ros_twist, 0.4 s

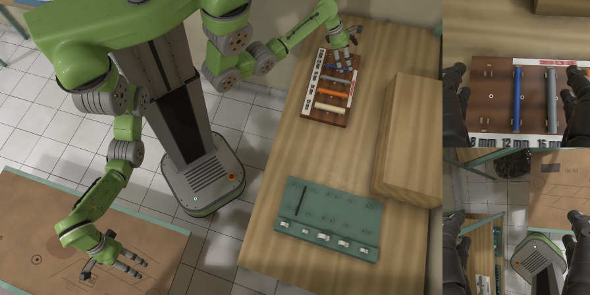R 420 -421 137, 30 -2 -95, -72 -66 -21, 126, tips 18 -74 147, 18 74 147, -18 74 147, -18 -74 147. L 171 722 100, 44 37 -82, 65 -76 0, 126, tips 18 72 147, 18 -73 147, -18 -73 147, -18 72 147. Base. Camera 654 -120 1094, -38 16 -91, 52 85 -7

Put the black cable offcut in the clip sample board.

right_twist: {linear: {x: 0.000, y: 0.000, z: 0.000}, angular: {x: 0.00, y: 0.00, z: 0.00}}
right_gripper: {position: 0.126}
right_thumb: {thumb_x: 0.000, thumb_y: 0.000, thumb_z: 0.000}
right_index: {index_x: 0.000, index_y: 0.000, index_z: 0.000}
right_middle: {middle_x: 0.000, middle_y: 0.000, middle_z: 0.000}
right_ring: {ring_x: 0.000, ring_y: 0.000, ring_z: 0.000}
left_twist: {linear: {x: 0.049, y: -0.021, z: 0.001}, angular: {x: -0.02, y: 0.04, z: -0.11}}
left_gripper: {position: 0.125}
left_thumb: {thumb_x: 0.000, thumb_y: -0.019, thumb_z: 0.000}
left_index: {index_x: 0.000, index_y: 0.012, index_z: 0.000}
left_middle: {middle_x: 0.000, middle_y: 0.012, middle_z: 0.000}
left_ring: {ring_x: 0.000, ring_y: -0.013, ring_z: 0.000}
cmd_vel: {linear: {x: 0.000, y: 0.000}, angular: {z: 0.000}}
